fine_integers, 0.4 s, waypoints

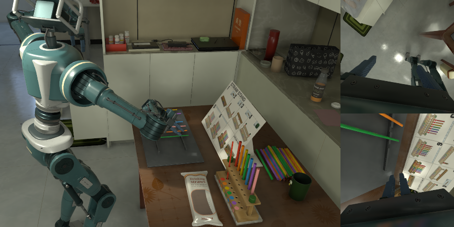R 465 -349 869, 59 -43 -68, 77 5 63, 14. L 353 440 1096, 0 0 -100, 0 -100 0, 110. Base. Camera -463 -1267 1766, 58 63 -52, 75 -66 4
46524,-34948,86935,17444,15515,2102,1365,35289,44041,109581,-31408,-7,2,11000,0,0,0

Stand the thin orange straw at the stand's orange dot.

48261,-25506,84991,10104,20503,-1215,1365,35291,44054,109594,-31416,-8,0,11000,16,30,2
